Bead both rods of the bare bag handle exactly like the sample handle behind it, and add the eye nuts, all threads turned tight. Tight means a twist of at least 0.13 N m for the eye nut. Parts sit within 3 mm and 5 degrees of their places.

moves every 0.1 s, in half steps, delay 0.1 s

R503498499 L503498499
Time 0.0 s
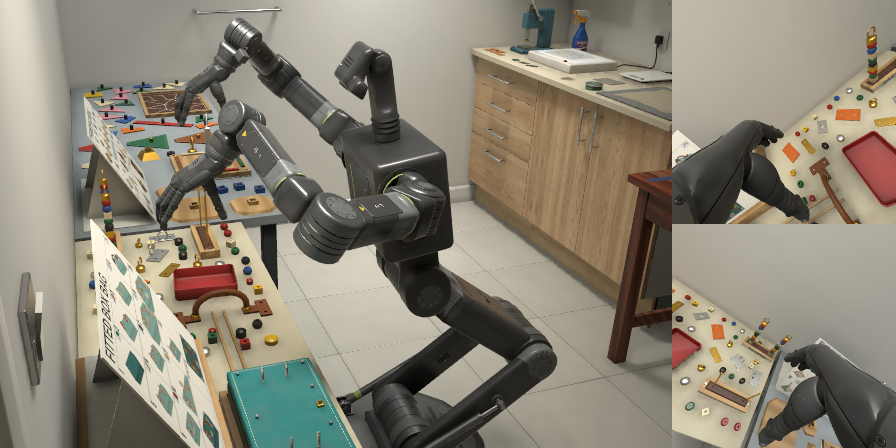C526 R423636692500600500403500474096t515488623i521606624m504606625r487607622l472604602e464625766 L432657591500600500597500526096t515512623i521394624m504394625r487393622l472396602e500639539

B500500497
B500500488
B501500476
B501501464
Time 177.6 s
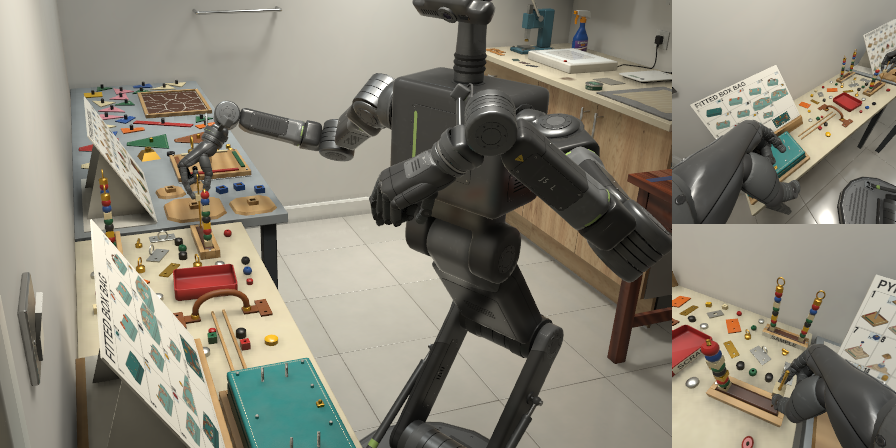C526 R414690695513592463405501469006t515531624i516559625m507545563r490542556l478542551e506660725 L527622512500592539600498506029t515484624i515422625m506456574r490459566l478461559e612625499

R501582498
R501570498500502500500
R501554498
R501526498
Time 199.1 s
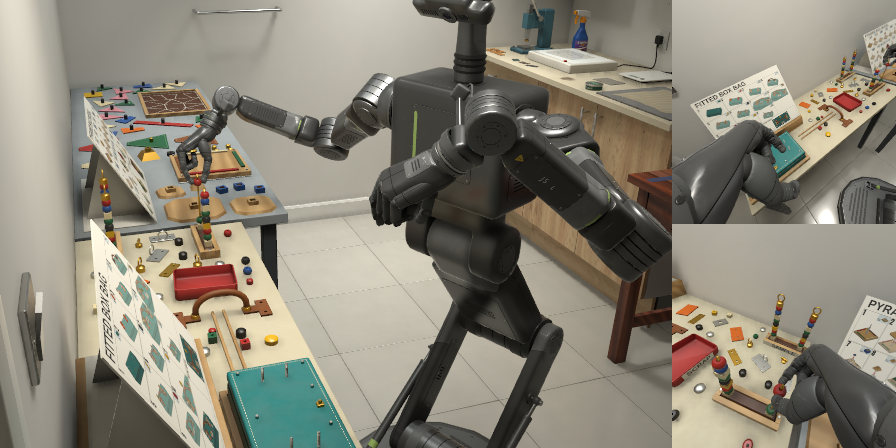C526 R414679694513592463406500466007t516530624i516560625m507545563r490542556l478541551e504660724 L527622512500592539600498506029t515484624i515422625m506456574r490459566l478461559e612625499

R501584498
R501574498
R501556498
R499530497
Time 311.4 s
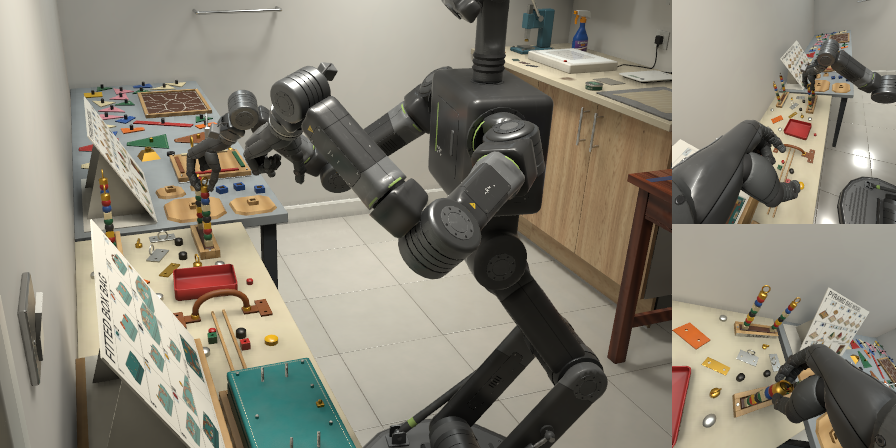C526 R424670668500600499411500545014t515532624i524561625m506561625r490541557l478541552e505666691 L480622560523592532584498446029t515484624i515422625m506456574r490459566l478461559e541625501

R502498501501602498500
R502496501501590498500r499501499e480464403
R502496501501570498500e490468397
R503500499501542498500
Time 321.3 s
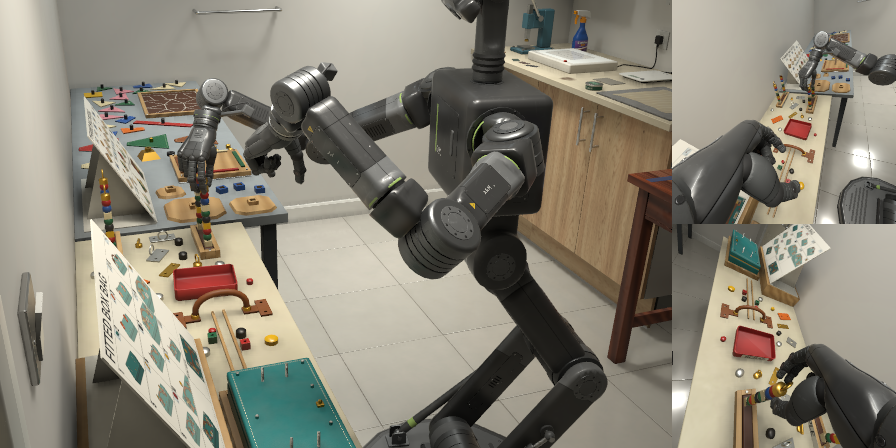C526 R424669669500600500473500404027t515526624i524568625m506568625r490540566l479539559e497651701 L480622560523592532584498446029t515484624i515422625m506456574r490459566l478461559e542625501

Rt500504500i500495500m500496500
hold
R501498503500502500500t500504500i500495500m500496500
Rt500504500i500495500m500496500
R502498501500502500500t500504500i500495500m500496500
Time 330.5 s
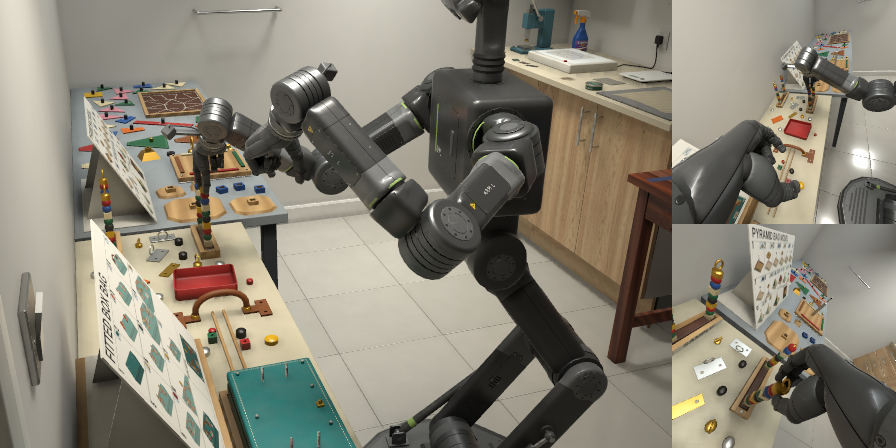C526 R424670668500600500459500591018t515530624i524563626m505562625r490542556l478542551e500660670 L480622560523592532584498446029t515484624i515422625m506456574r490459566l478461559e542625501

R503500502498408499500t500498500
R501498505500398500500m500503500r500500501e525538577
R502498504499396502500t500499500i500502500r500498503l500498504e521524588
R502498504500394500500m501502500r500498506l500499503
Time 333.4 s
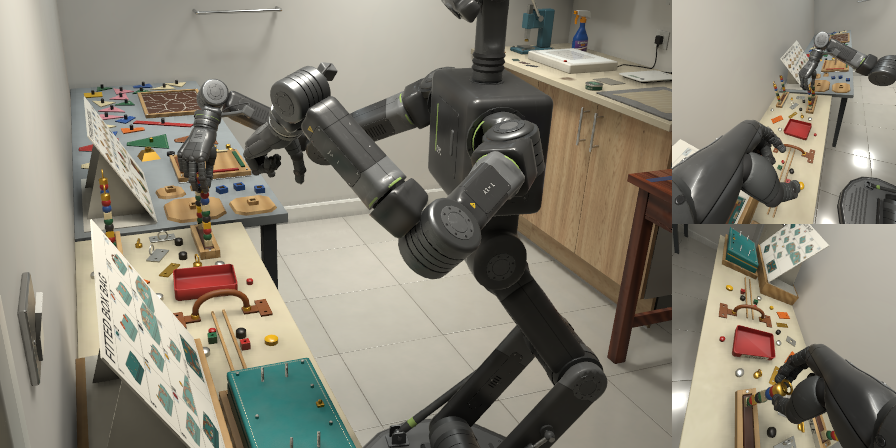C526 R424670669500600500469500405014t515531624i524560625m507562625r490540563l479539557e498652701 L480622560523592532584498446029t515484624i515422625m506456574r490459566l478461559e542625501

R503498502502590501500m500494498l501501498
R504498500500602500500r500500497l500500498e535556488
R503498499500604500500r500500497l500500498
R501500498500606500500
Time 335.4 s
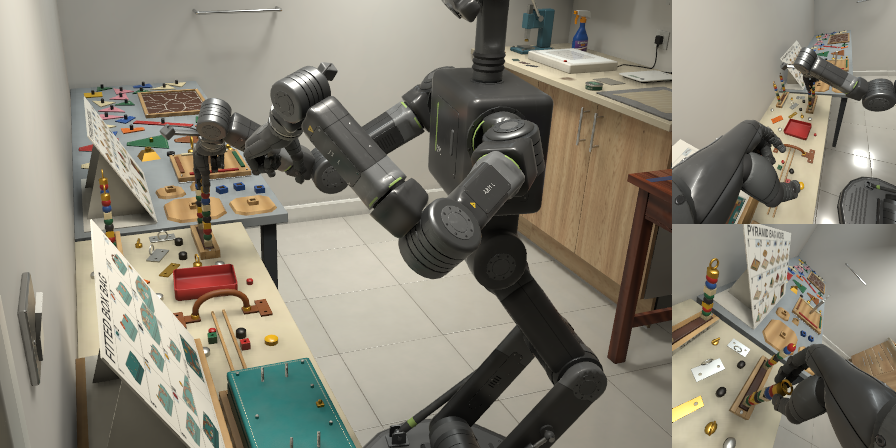C526 R424670668500600500468499595014t515531624i524559625m506561625r490543556l478542551e500657666 L480622560523592532584498446029t515484624i515422625m506456574r490459566l478461559e542625501

Rt500499500i500501500m500501500
R502498504500494500500i500501500
R502498504500478500500t500498500i500502500m500502500e503514523
R502498501500458500500t500497500i500502500m500502500
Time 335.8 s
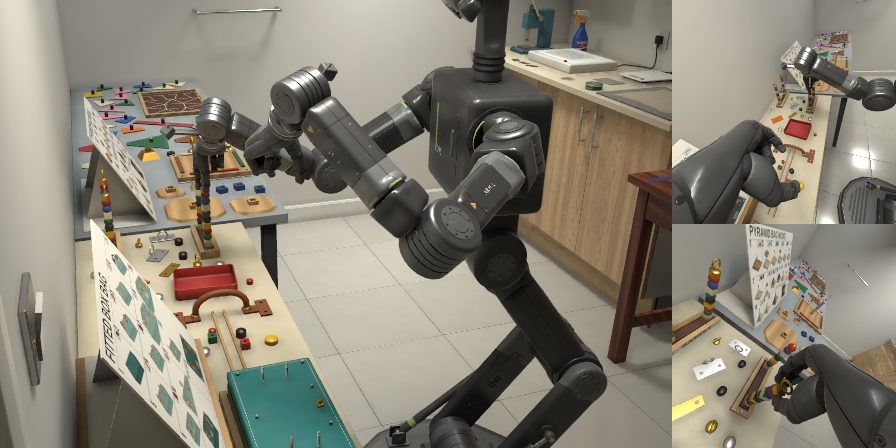C526 R424670668500600500465500594017t515530624i524561626m506563625r490543556l478542551e500658668 L480622560523592532584498446029t515484624i515422625m506456574r490459566l478461559e542625501

R503498502500430500500t500496500i500504500m500504500e518538557
R503500502498410499500t500498500
R503500506500396500500t500500499e527538578
R502498504499396502500t500501500i500502500r500499502l500499501e521524588
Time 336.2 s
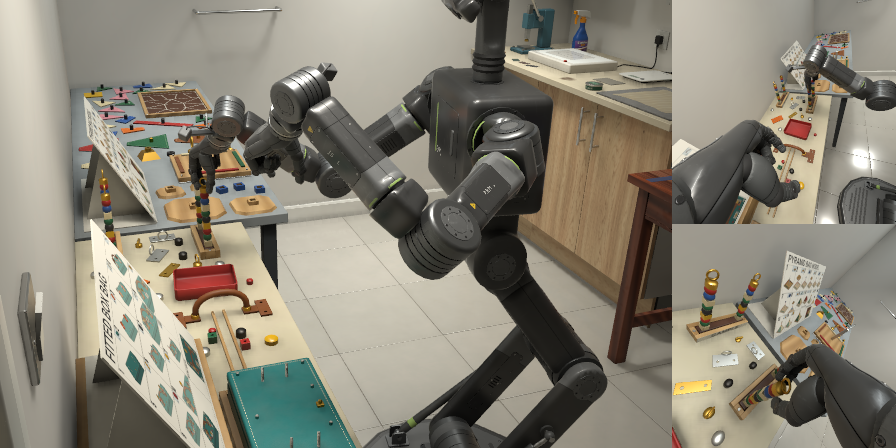C526 R424670668501600500425500566024t515526624i524565626m506567626r490543556l478542551e504666679 L480622560523592532584498446029t515484624i515422625m506456574r490459566l478461559e542625501

R502498504499394502500t500500501i500503500m500501500r500498504
R502498504498396499500t500499501r500497505l501498505
R501498503498394499500r500499506l501499504
R501498503498396499500
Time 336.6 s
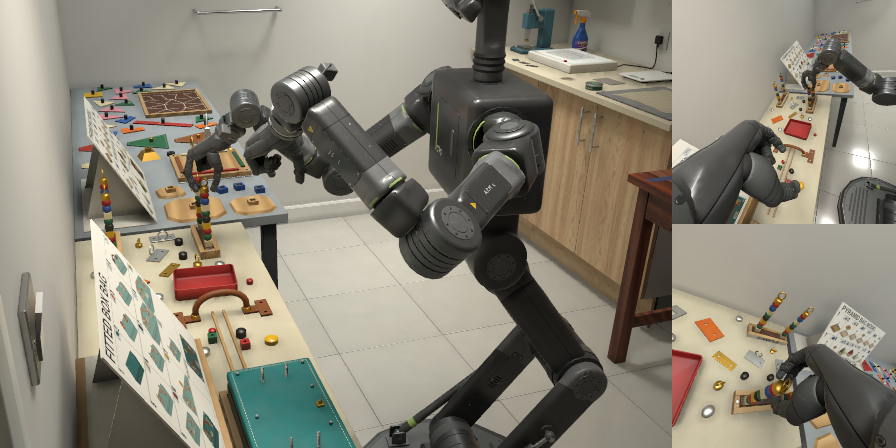C526 R424670668500600501400500500026t515526624i524568626m506568626r490541560l479540554e507667695 L480622560523592532584498446029t515484624i515422625m506456574r490459566l478461559e542625501

R501498503497396501500r500501503l500500502
R501496503497396501500t500499500r500500502
R501496503498394499500r500500502l500500502
R501498503498398499500l500500502
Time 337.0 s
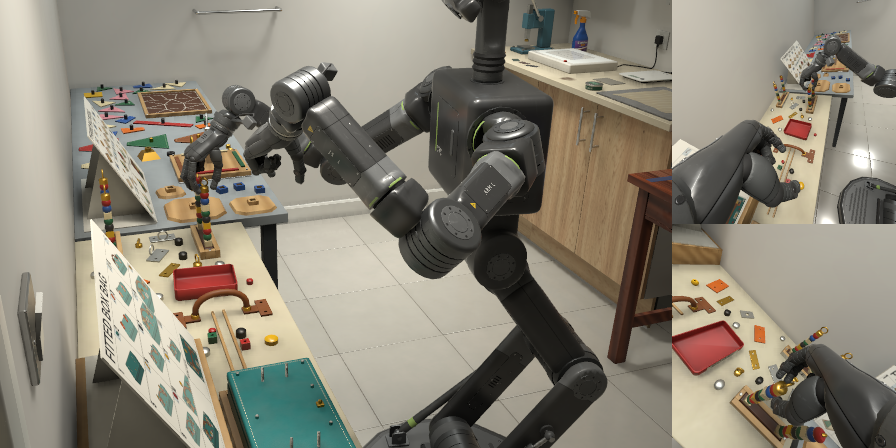C526 R424670669500600501424500435027t515526624i524568626m506568626r490541564l478540557e503660702 L480622560523592532584498446029t515484624i515422625m506456574r490459566l478461559e542625501

R501498503498410499500r500499501
R501498503497430501500r500499501
R502496501499460502500l501500501
R503496499499484502500
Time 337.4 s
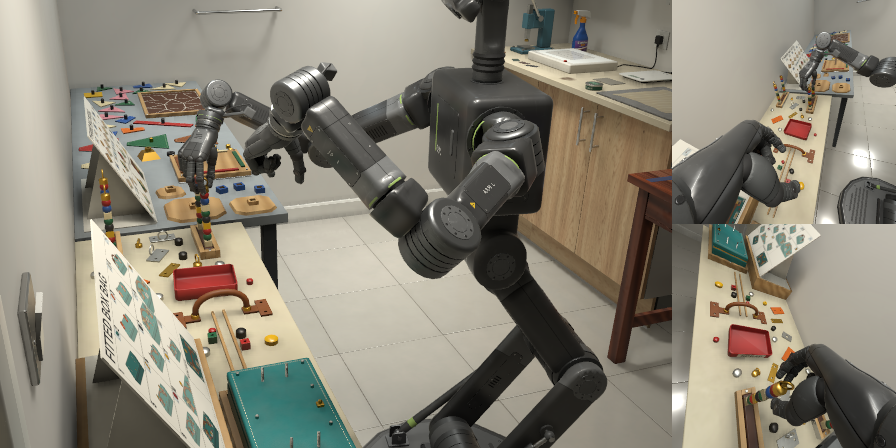C526 R424670669500600500467500405027t514526624i524568626m506568626r490540566l478540559e498652702 L480622560523592532584498446029t515484624i515422625m506456574r490459566l478461559e542625501

hold
R502498501500500500500
R501498503
hold
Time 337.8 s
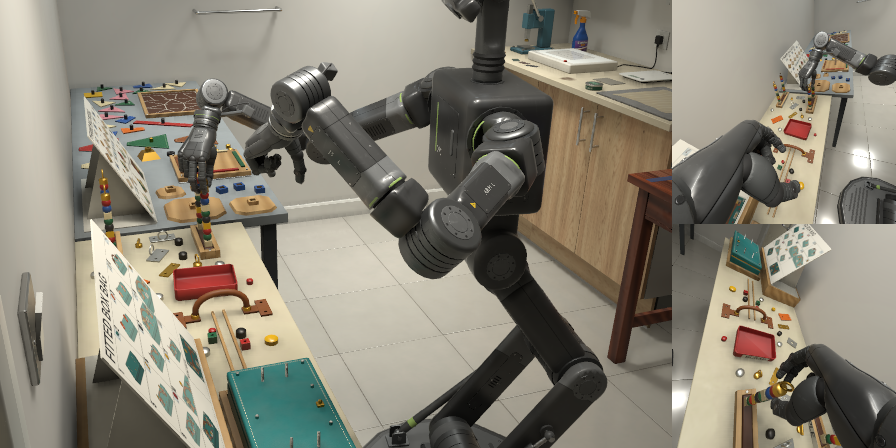C526 R424670669500600500474500403027t514526624i524568626m506568626r490540566l479540560e497650701 L480622560523592532584498446029t515484624i515422625m506456574r490459566l478461559e542625501

hold
Rt501505500i500494500m500494500
R502498501500502500500
Rt500505500i500493500m500494500
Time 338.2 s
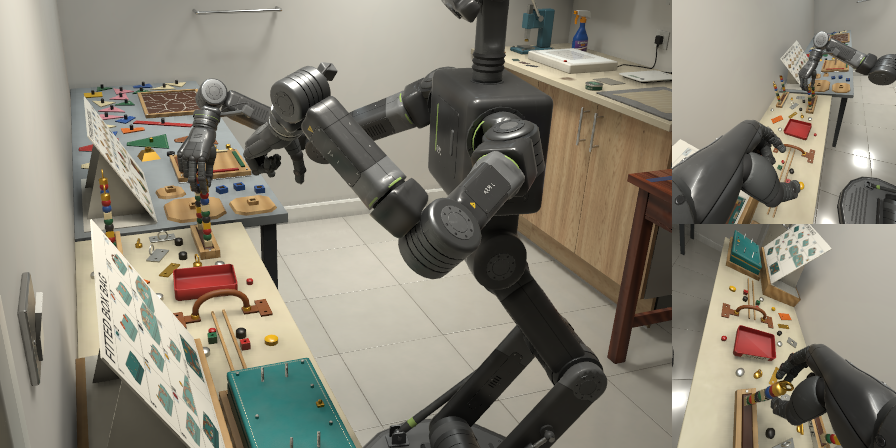C526 R424670669500600500474500403020t515529624i524564626m506564626r490540566l479540560e497650701 L480622560523592532584498446029t515484624i515422625m506456574r490459566l478461559e542625501

R502498501500502500500t500504500i500493500m500494500
R502498501500502500500t500504500i500498500m500497500
Rt500504499i499497499m500498499
R503500502500502500500t501508498i499496498m500497498r500500498l500500498
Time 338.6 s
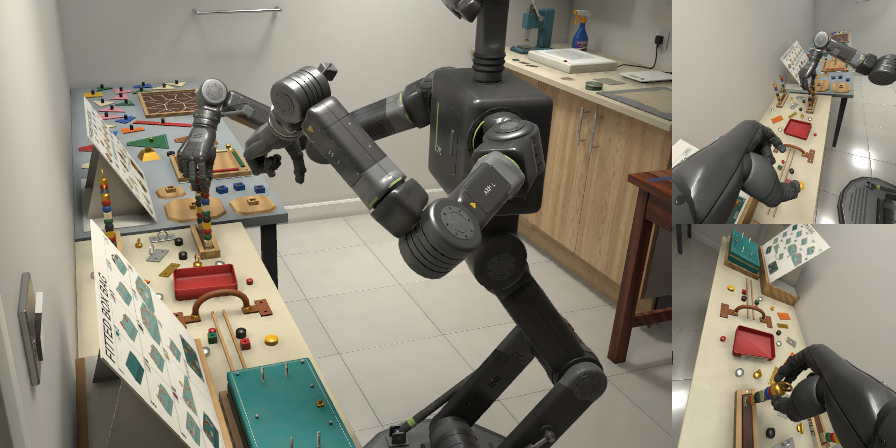C526 R424670669500600500473500404016t515530625i524561626m506561626r490540566l479540560e497650701 L480622560523592532584498446029t515484624i515422625m506456574r490459566l478461559e542625501

R503500502500506500500t501512496i498493497m500495497r500500497
R503498502500522500500l500500497
R502498501500542500500t502512496i499492498m499493497r500500497
R502498501500570500500r500500497l501500498
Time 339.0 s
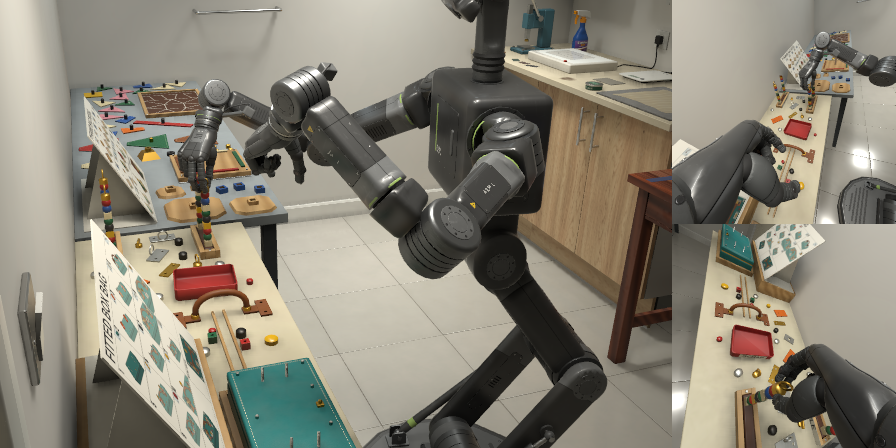C526 R424670669500600500459500409014t514532624i524561625m507561625r490540563l479540557e499654702 L480622560523592532584498446029t515484624i515422625m506456574r490459566l478461559e542625501

R502498501500590500500r500500497l501501498
R504498500500600500500e534556489
R503498499500604500500t502512497m500494498r500500497l500500498
R503500499500606500500
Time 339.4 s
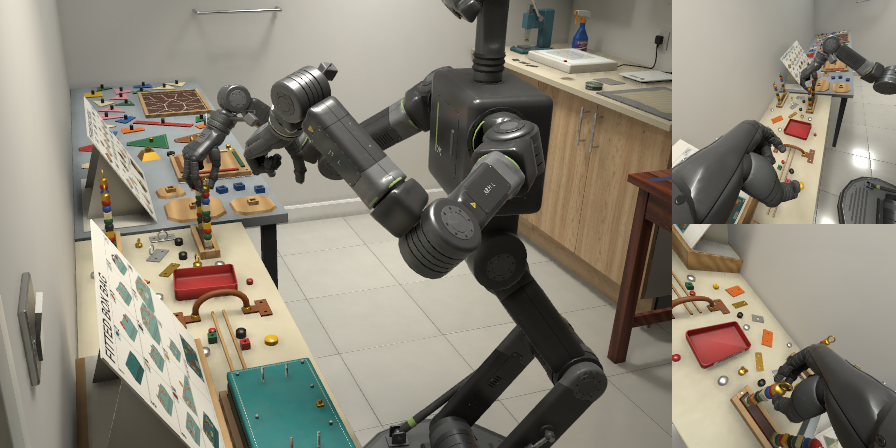C526 R424670669500600500413500451014t515531624i525560626m506560625r490540560l479540554e506664701 L480622560523592532584498446029t515484624i515422625m506456574r490459566l478461559e541626501

R501498498500604500500m500495498r500501497l500500498
R501498498500602500500
R501500498500604500500
R503498499501604498500r499501499l500501499e480486442
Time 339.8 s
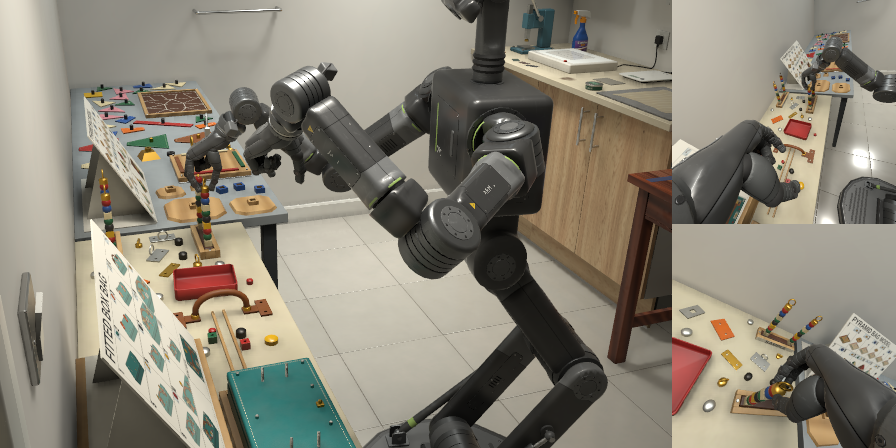C526 R424670669500600499402500520014t514531624i525560626m506560625r490541557l479540552e506667692 L480622560523592532584498446029t515484624i515422625m506456574r490459566l478461559e541625501

R503498499501604498500e473472447
R501498498501604498500
R500498500503602499500t503513497r500502499l500501499
R500498500501588498500e478464406
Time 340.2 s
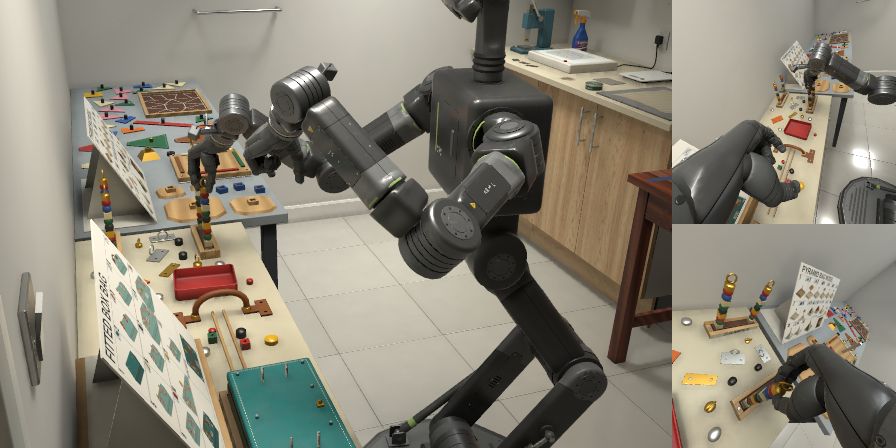C526 R424670668500600499439500579014t514531624i525560626m506560625r490542556l478542551e501661680 L480622560523592532584498446029t515484624i515422625m506456574r490459566l478461559e542625501

R502498501501570498500e490470402
R504500500501542498500
R504498500
hold
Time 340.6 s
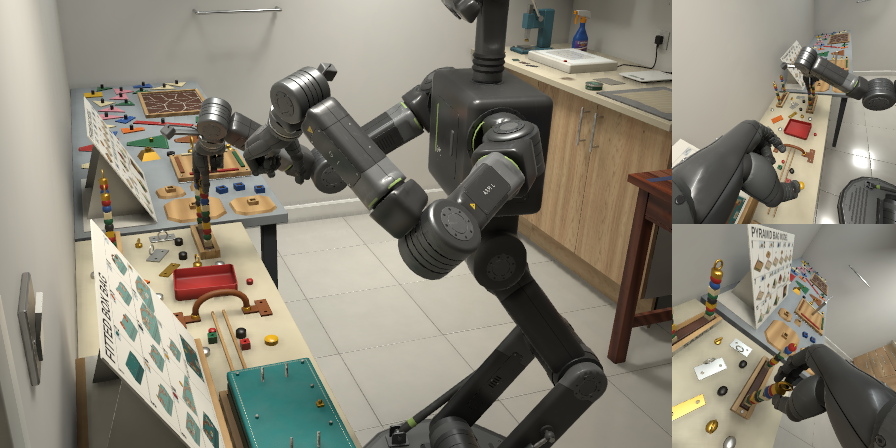C526 R424670668500600500467500594014t515531625i525560626m506560625r490543556l478542551e499658667 L480622560523592532584498446029t515484624i515422625m506456574r490459566l478461559e542625501

hold
hold
Rt502506498i499496499m500497499
R502498501500498500500t499500500i500499500m500499500
Rt500499500i500501500m500501500
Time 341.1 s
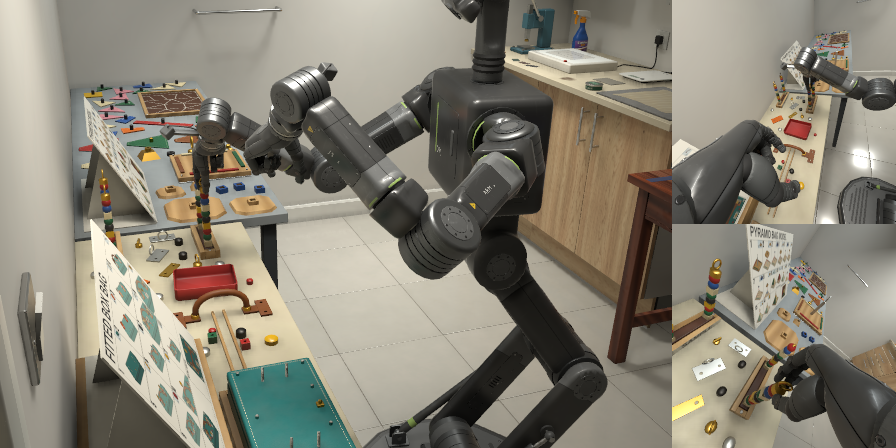C526 R424670668500600500467500594015t515531625i525561626m506561626r490543556l478542551e499657667 L480622560523592532584498446029t515484624i515422625m506456574r490459566l478461559e542625501

R503500502500494500500t500499500i500502500m500502500
R503500502500478500500t500498500i500502500m500502500
R501498503500458500500t500497500i500503500m500503500
R501498503497430501500t500495500i499507499m500506500r500499504l501498502
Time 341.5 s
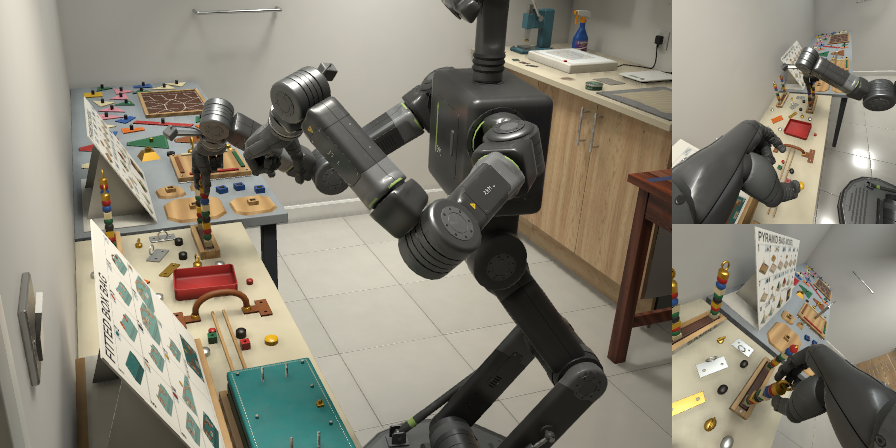C526 R424670668500600500458500591019t514529625i525563626m506563626r490543556l478542551e500659668 L480622560523592532584498446029t515484624i515422625m506456574r490459566l478461559e542625501

R502498504497410501500i499505499l500499503
R504498505500400500500t501498500r500498507l501498506
R501496505502398501500l500499504e517520600
R501498503500394500500r500501503e512504615
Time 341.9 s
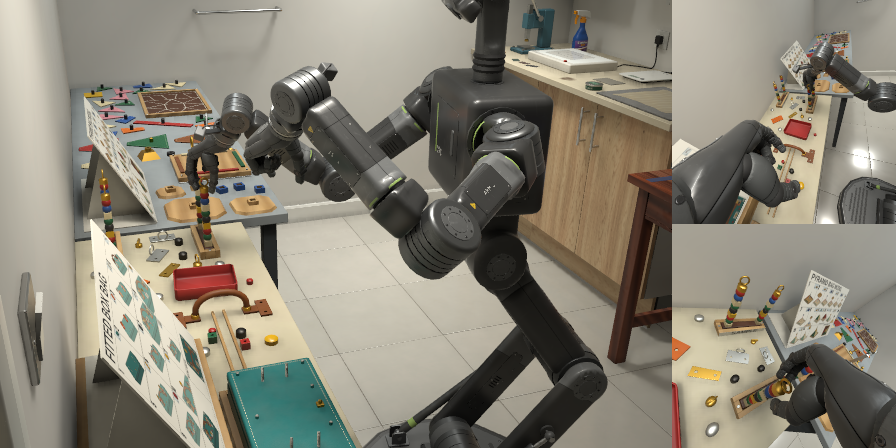C526 R424670668500600501410500543028t515525625i524569625m506568626r490541563l479540556e505667682 L480622560523592532584498446029t515484624i515422625m506456574r490459566l478461559e542625501

R502500504498394499500i500499500r500500502l500500502
R503498502498394499500r500500502
R502498504497394501500
R501498503497398501500r500499501l500500501
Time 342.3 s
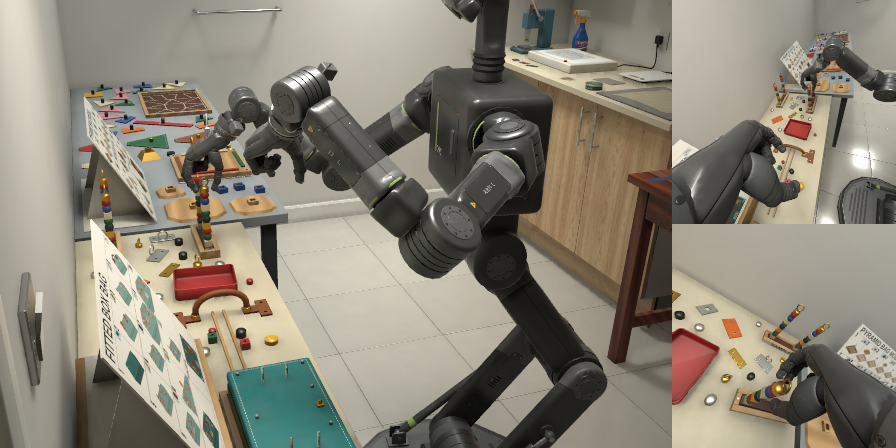C526 R424670669500600501402500481028t515525625i524568625m506568626r490541565l478540558e506667696 L480622560523592532584498446029t515484624i515422625m506456574r490459566l478461559e542625501

R501498503498398499500r500499501
R501496503498398499500
R501498503498398499500l501499501
R501498503497410501500
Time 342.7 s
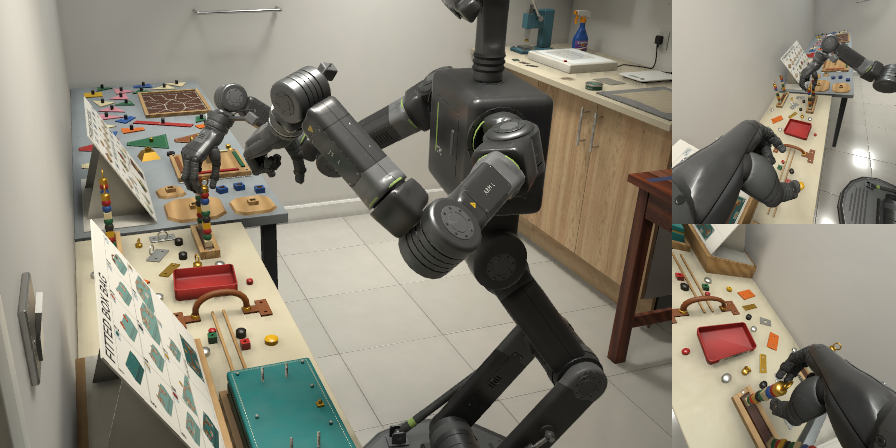C526 R424670669500600501444501417028t515525625i524568625m506568626r490540566l478539559e501657703 L480622560523592532584498446029t515484624i515422625m506456574r490459566l478461559e542625501

R502496501499430502500
R502496501500460500500
R502496501500482500500
hold
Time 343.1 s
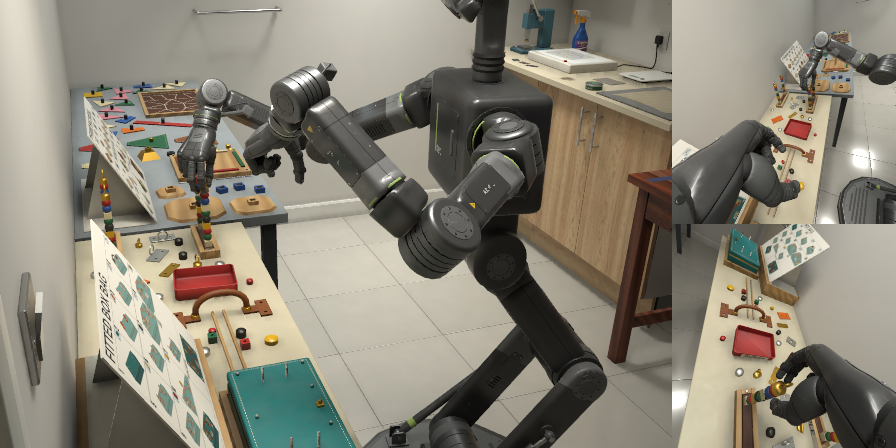C526 R424670669500600500474500403028t515525625i524568625m506569626r490540566l479539560e497650702 L480622560523592532584498446029t515484624i515422625m506456574r490459566l478461559e542625501

hold
R503498502500502500500t500504499i500497500m500496499
Rt500506499i500495500m500494499
R503498499500502500500t500506500i500495500
R503498499500502500500i500495500m500495500
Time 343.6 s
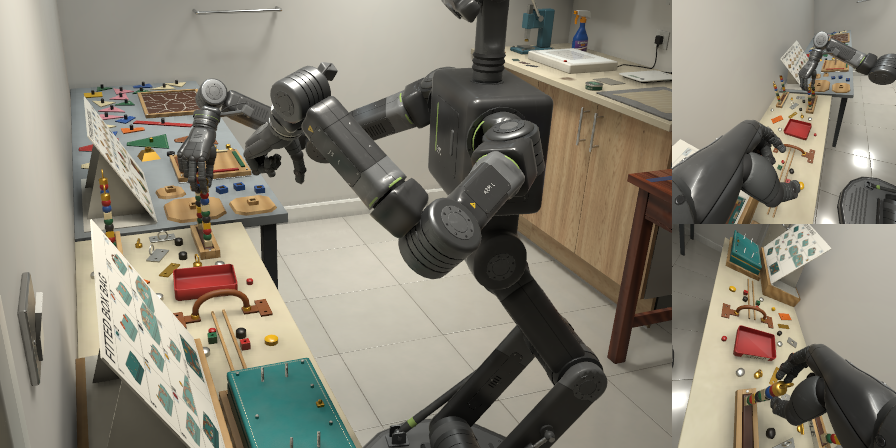C526 R424670669500600500474500403020t515529624i524564625m506564625r490540566l479539560e497650702 L480622560523592532584498446029t515484624i515422625m506456574r490459566l478461559e542625501

Rt500503500i500495500m500495500
R503498502500504500500t500500499i500499500m500501500
Rt500505498i499498499m500500499
R501500503500506500500t501510497i499497498m500498498r500500497l500500498
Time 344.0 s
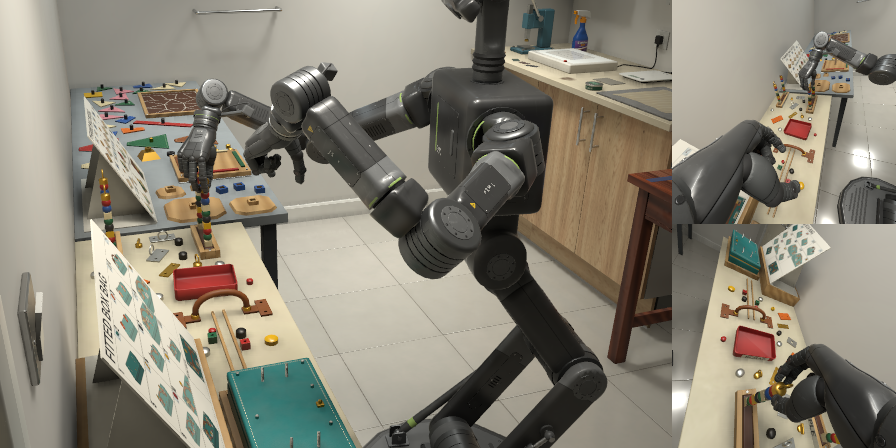C526 R424670669500600500473500404016t515530625i524561626m506562626r490540566l479539560e497650702 L480622560523592532584498446029t515484624i515422625m506456574r490459566l478461559e542625501

R502498501500520500500i499495498m500496498l501500497
R502498501500542500500t501507499i499496499r500500497
R503498502500570500500t501506499r500500497l501501497
R503498502502590501500r500500497e537556500
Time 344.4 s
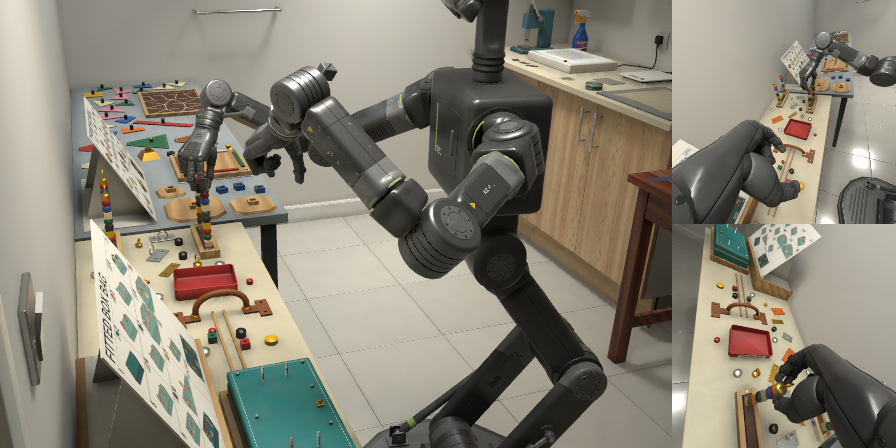C526 R424670669501600500459500409015t515532624i524562625m506562625r490540563l479539557e499654703 L480622560523592532584498446029t515484624i515422625m506456574r490459566l478461559e542625501

R503500499502602501500i499495499r500500497l500500498
R501498498499604502500t502508498m500496499r500500497l500500498
R501500498499602502500t502509497i499495498l500500498
R503500499500602500500t502510497i499495498m500495498r500501498l500501498
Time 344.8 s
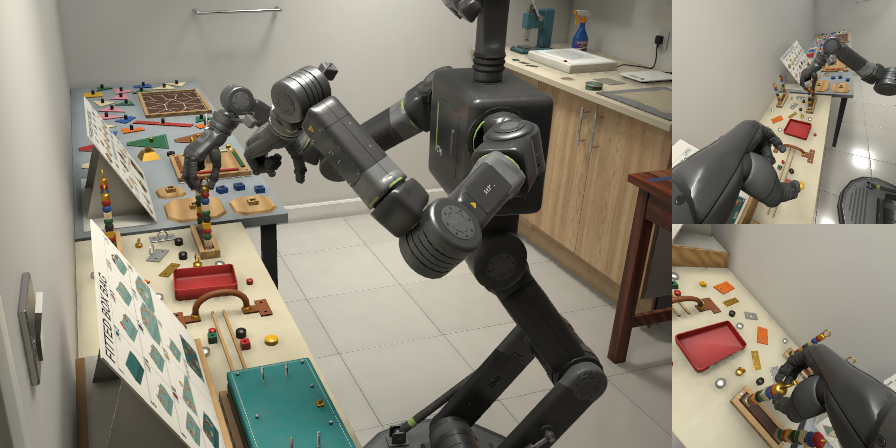C526 R424670669500600500409500459015t515532624i524562626m506562625r490540559l479539554e507665700 L480622560523592532584498446029t515484624i515422625m506456574r490459566l478461559e542625501

R503498499500604500500r500501498
R502498501500606500500l500501499
R500498500500606500500r499501499l500501499
R500498500501604498500
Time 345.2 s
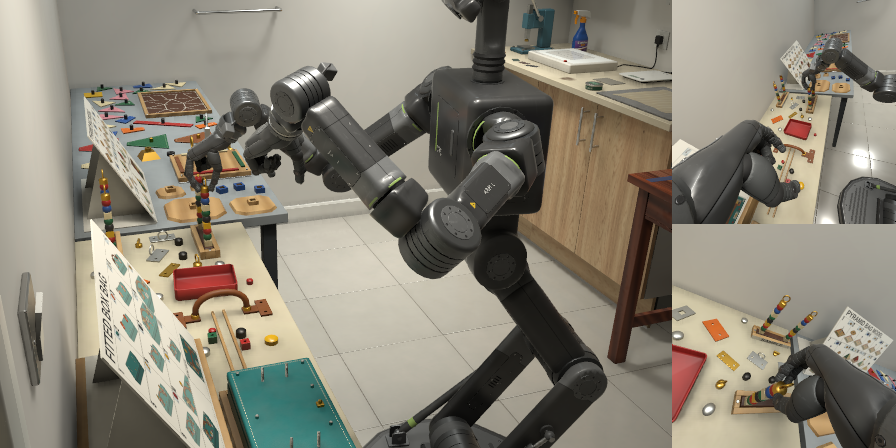C526 R424670669499600499404500529014t515532624i524562625m507562625r491541557l479541552e505666689 L480622560523592532584498446029t515484624i515422625m506456574r490459566l478461559e542625501

R502498501501604498500
R502498501501602498500r500501499l500501499
R502498501500588500500e477462420
R502498501500570500500e486466411
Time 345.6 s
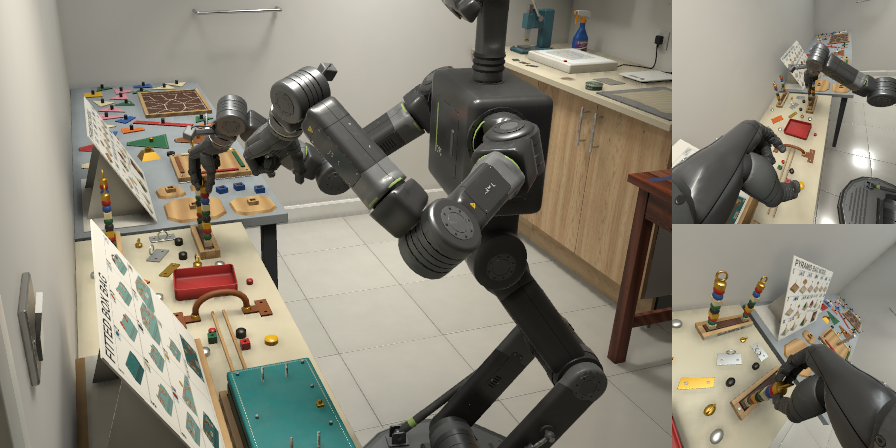C526 R424670668500600499438500579014t515532624i524562625m507562625r490541557l478541551e501662678 L480622560523592532584498446029t515484624i515422625m506456574r490459566l478461559e542625501

R502498501501540498500
R503498502503516499500
R502498504
R502498504500500500500
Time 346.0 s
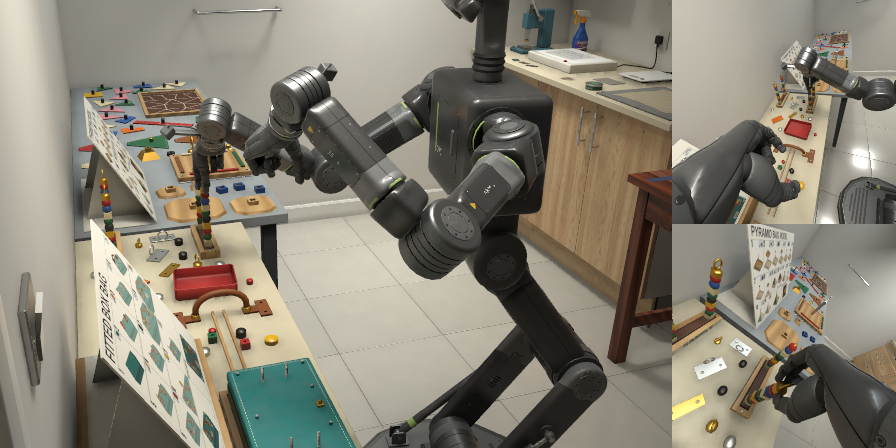C526 R424670668500600500467500594014t515532624i524562625m507562625r490542556l478542551e499657667 L480622560523592532584498446029t515484624i515422625m506456574r490459566l478461559e542625501

Rt503509498r500501500
Rt502505499i500497499m500498499
R502498501500498500500t500501500i500501500m500500501r500499500
Rt500499500m500501500r500499500
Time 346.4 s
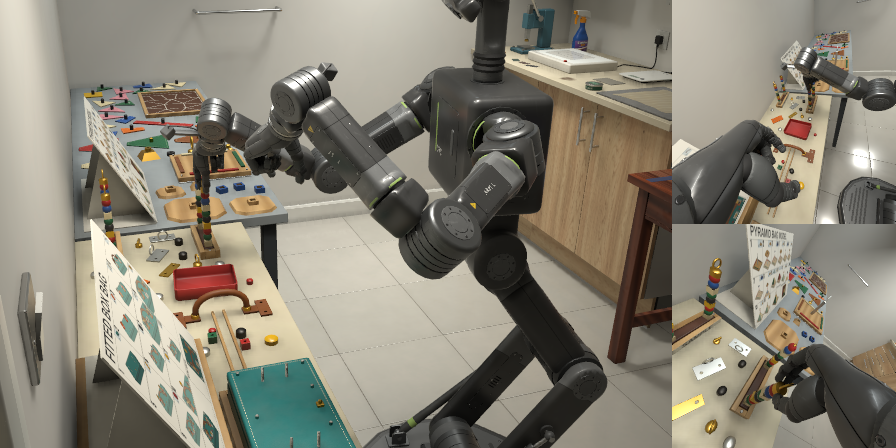C526 R424670668500600500467500594015t515532624i524562625m507562625r490542556l478542551e499657667 L480622560523592532584498446029t515484624i515422625m506456574r490459566l478461559e542625501

R501498503500498500500t500499500i500502500m500502500
R502498504500488500500t500498500i500502500m500502499
R502498504500470500500t500497500i500503500m500503500
R503500502500444500500t500497500m500503500
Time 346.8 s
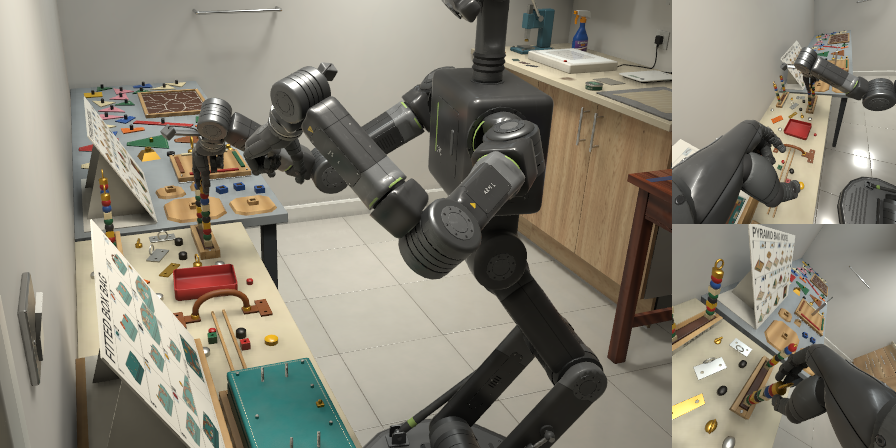C526 R424670668500600500462500592019t515530624i524564625m507564625r490541556l478542551e500659668 L480622560523592532584498446029t515484624i515422625m506456574r490459566l478461559e542625501

R502500504500418500500i500502500r500500503l500499501
R502500504500402500500t500498500i500502500m500502500r500499504l501498505
R502498504499398502500r500499507l500498504e521532584
R501498503497396501500l501498504e514512612
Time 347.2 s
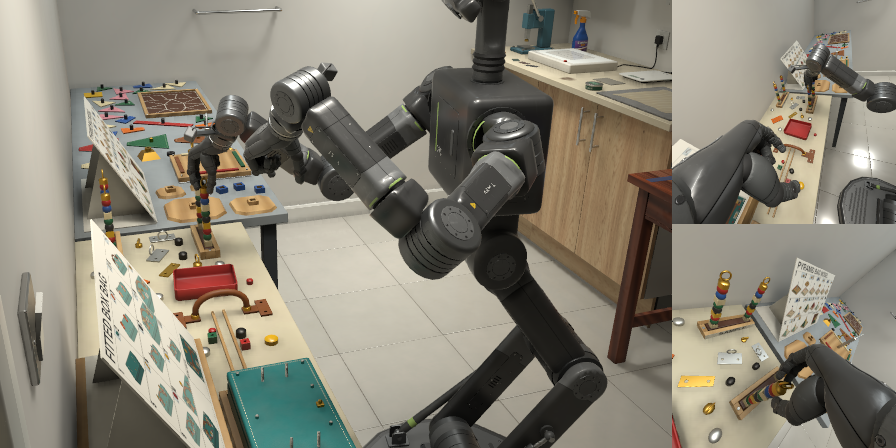C526 R424670668500600501419500558025t514527624i524567625m507567625r490541559l478540554e505667680 L480622560523592532584498446029t515484624i515422625m506456574r490459566l478461559e542625501

R502498504498396499500r500500504l500499504
R502498504498398499500l501500504
R503500502498398499500r500500502l500500503
R501498503498396499500r500500502
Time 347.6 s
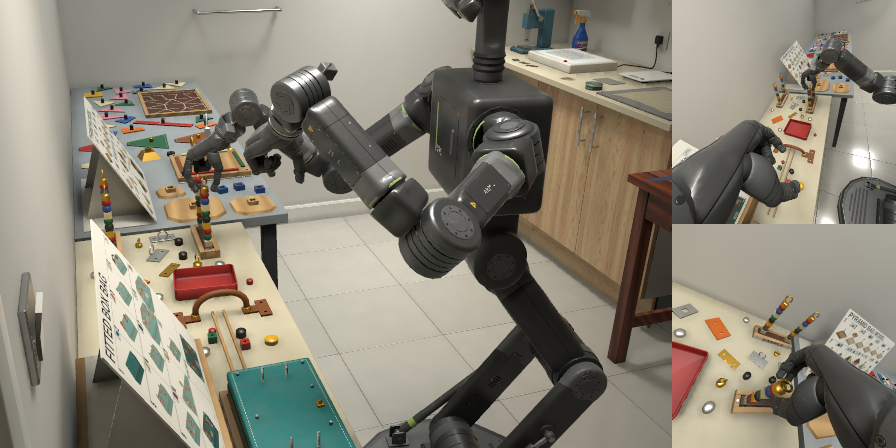C526 R424670668500600501400500491026t514526624i524568625m507568625r490540564l479539558e507667696 L480622560523592532584498446029t515484624i515422625m506456574r490459566l478461559e542625501

R501498503497396501500
R501498503497396501500
R501498503498396499500
R501496503498404499500
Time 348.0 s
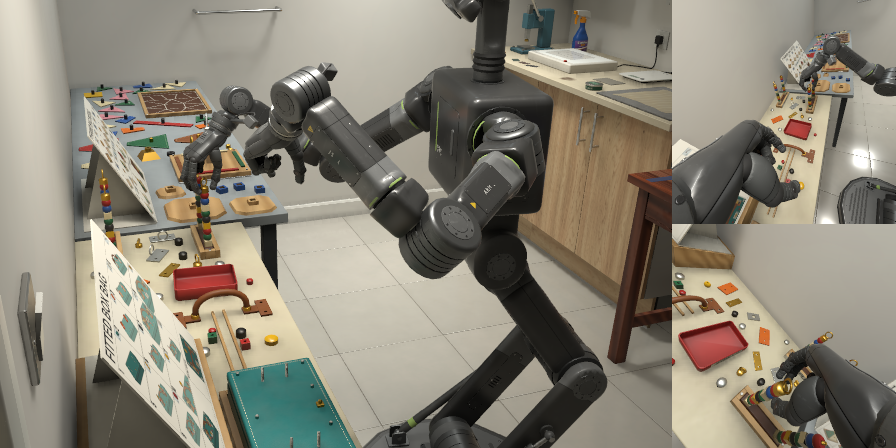C526 R424671669500600501424500435026t514526624i524568625m507568625r490540566l478539559e505662702 L480622560523592532584498446029t515484624i515422625m506456574r490459566l478461559e542625501

R501496503497418501500
R502496501499444502500
hold
R502498501500492500500
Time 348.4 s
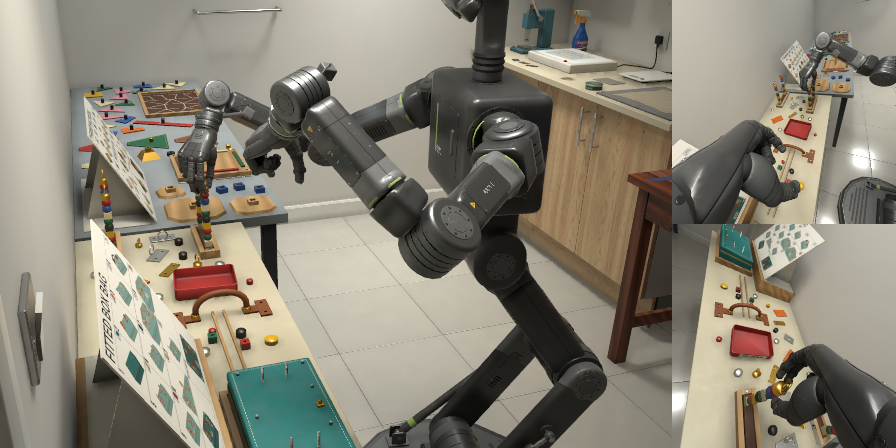C526 R424670669500600500470500404026t514526624i524568625m507568625r490540566l478539559e498651702 L480622560523592532584498446029t515484624i515422625m506456574r490459566l478461559e542625501

hold
R503498502500500500500
hold
hold
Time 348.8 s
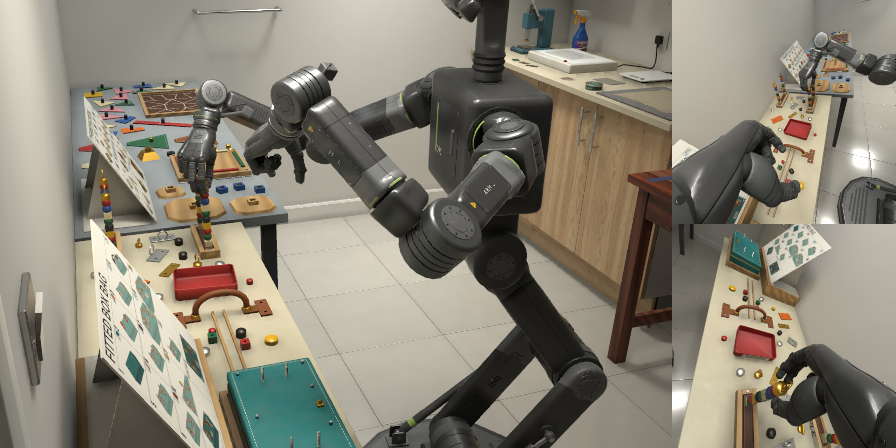C526 R424670669500600500474500403026t514526624i524568625m507568625r490540566l478539559e497650701 L480622560523592532584498446029t515484624i515422625m506456574r490459566l478461559e542625501

R502498501500502500500t501502500i500498500m500498500
Rt501504500i500495500m500496500
R502498501500502500500m500496500
R502498501500502500500t500504500i500495500m500496500
